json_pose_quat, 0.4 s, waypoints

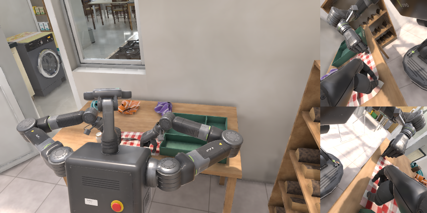R 380 -60 780, 0 2 -100, -4 100 2, 19, tips 15 24 124, 15 71 126, 6 44 74, -10 40 66, -22 39 59. L 373 125 792, 0 0 -100, -7 100 0, 0, tips 16 -39 123, 17 -53 124, 7 -45 63, -10 -43 56, -22 -42 51. Base. Camera -451 -347 1605, 82 21 -53, 20 -98 -6
{"right": {"position": [0.380, -0.060, 0.780], "rotation": [0.000, -0.022, 1.000, 0.008], "gripper": 0.019, "thumb": [0.015, 0.024, 0.124], "index": [0.015, 0.071, 0.126], "middle": [0.006, 0.044, 0.074], "ring": [-0.010, 0.040, 0.066], "little": [-0.022, 0.039, 0.059]}, "left": {"position": [0.373, 0.125, 0.792], "rotation": [0.000, -0.036, 0.999, 0.000], "gripper": 0.000, "thumb": [0.016, -0.039, 0.123], "index": [0.017, -0.053, 0.124], "middle": [0.007, -0.045, 0.063], "ring": [-0.010, -0.043, 0.056], "little": [-0.022, -0.042, 0.051]}, "base": [0.000, 0.000, 0.000]}

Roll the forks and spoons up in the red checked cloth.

{"right": {"position": [0.379, -0.060, 0.773], "rotation": [0.000, -0.018, 1.000, 0.012], "little": [-0.021, 0.039, 0.059]}, "left": {"position": [0.372, 0.124, 0.788], "thumb": [0.019, -0.066, 0.111], "index": [0.022, -0.029, 0.112], "ring": [-0.010, -0.042, 0.056]}}
